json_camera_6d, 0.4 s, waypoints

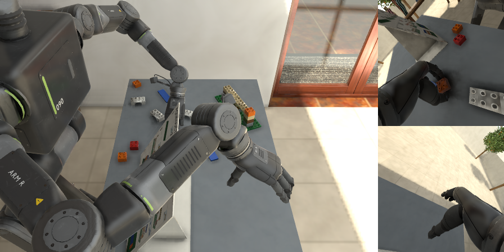R 154 134 723, 0 73 68, 99 10 -11, 96, tips 15 -12 123, 21 106 124, 4 106 125, -13 107 122, -28 104 102. L -71 8 1319, 0 72 69, 18 -68 71, 41, tips 15 -18 124, 23 -73 125, 7 -74 125, -10 -40 66, -22 -39 59. Base. Camera 1688, 0 -73 -69
{"right": {"position": [0.154, 0.134, 0.723], "rotation": [0.147, -0.675, 0.723, 0.989, 0.103, -0.106], "gripper": 0.096, "thumb": [0.015, -0.012, 0.123], "index": [0.021, 0.106, 0.124], "middle": [0.004, 0.106, 0.125], "ring": [-0.013, 0.107, 0.122], "little": [-0.028, 0.104, 0.102]}, "left": {"position": [-0.071, 0.008, 1.319], "rotation": [-0.984, -0.126, 0.127, 0.179, -0.678, 0.713], "gripper": 0.041, "thumb": [0.015, -0.018, 0.124], "index": [0.023, -0.073, 0.125], "middle": [0.007, -0.074, 0.125], "ring": [-0.010, -0.040, 0.066], "little": [-0.022, -0.039, 0.059]}, "base": [0.000, 0.000, 0.000]}

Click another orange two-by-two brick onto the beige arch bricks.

{"right": {"position": [0.154, 0.134, 0.723], "rotation": [0.148, -0.677, 0.721, 0.989, 0.103, -0.106], "gripper": 0.096, "thumb": [0.015, -0.012, 0.123], "index": [0.021, 0.106, 0.124], "middle": [0.004, 0.106, 0.125], "ring": [-0.013, 0.107, 0.122], "little": [-0.028, 0.104, 0.102]}, "left": {"position": [-0.071, 0.008, 1.319], "rotation": [-0.984, -0.126, 0.127, 0.179, -0.678, 0.713], "gripper": 0.013, "thumb": [0.015, -0.028, 0.124], "index": [0.024, -0.064, 0.126], "middle": [0.006, -0.064, 0.125], "ring": [-0.010, -0.040, 0.066], "little": [-0.021, -0.039, 0.059]}, "base": [0.000, 0.000, 0.000]}
